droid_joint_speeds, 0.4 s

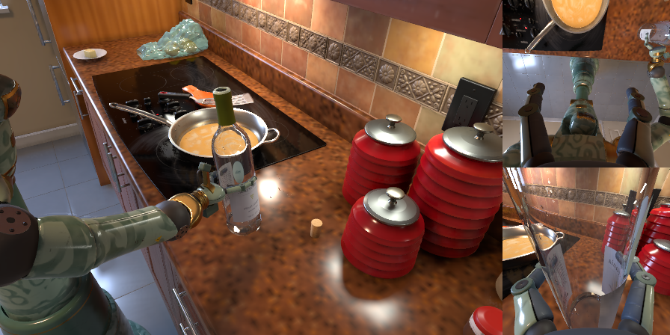R joints 19 72 -52 99 78 27 68, 442 -285 159, 94 35 -3, 35 -92 17, 65, tips 0 -38 95, 0 38 97. L joints 141 10 -109 73 -42 97 -32, 358 -12 467, 0 0 -100, 0 -100 0, 83, tips 0 50 96, 0 -49 97. Torso joints 539. Camera 176 -777 586, 42 69 -59, 86 -51 1

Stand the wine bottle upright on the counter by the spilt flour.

[-0.03, -0.09, -0.22, -0.34, -0.48, 0.38, 0.76, 0.40, 0.000, 0.000, 0.000, 0.000, 0.000, 0.000, 0.00, 0.00, 0.00, 0.00, 0.00, 0.00, 0.00, 0.00, 0.000, 0.000, 0.000, 0.000, 0.000, 0.000, 0.000]
